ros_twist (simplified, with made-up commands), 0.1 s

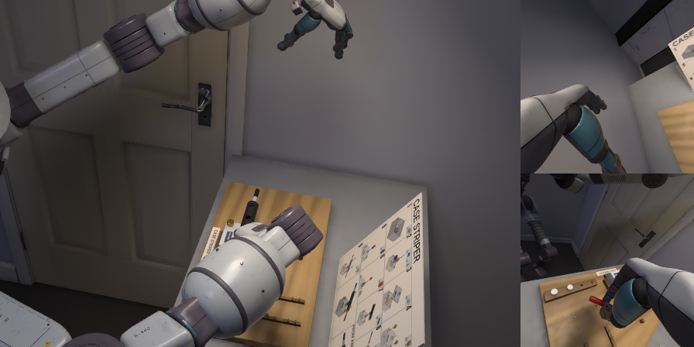R 747 -182 126, -1 1 -100, -30 95 1, 0, tips 21 44 152, 25 70 155, 9 56 78. L 940 195 477, -16 34 -93, -99 -4 16, 119, tips 21 14 152, 30 -130 154, 6 -130 154. Base. Camera 548 -1090 1157, 17 76 -63, 98 -17 6

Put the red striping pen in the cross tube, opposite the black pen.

right_twist: {linear: {x: -0.059, y: 0.013, z: 0.026}, angular: {x: 0.07, y: 0.05, z: 1.40}}
right_gripper: {position: 0.000}
right_thumb: {thumb_x: 0.000, thumb_y: 0.000, thumb_z: 0.000}
right_index: {index_x: 0.000, index_y: 0.000, index_z: 0.000}
right_middle: {middle_x: 0.000, middle_y: 0.000, middle_z: 0.000}
left_twist: {linear: {x: 0.000, y: 0.000, z: 0.000}, angular: {x: 0.00, y: 0.00, z: 0.00}}
left_gripper: {position: 0.119}
left_thumb: {thumb_x: 0.000, thumb_y: 0.000, thumb_z: 0.000}
left_index: {index_x: 0.000, index_y: 0.000, index_z: 0.000}
left_middle: {middle_x: 0.000, middle_y: 0.000, middle_z: 0.000}
cmd_vel: {linear: {x: 0.000, y: 0.000}, angular: {z: 0.00}}
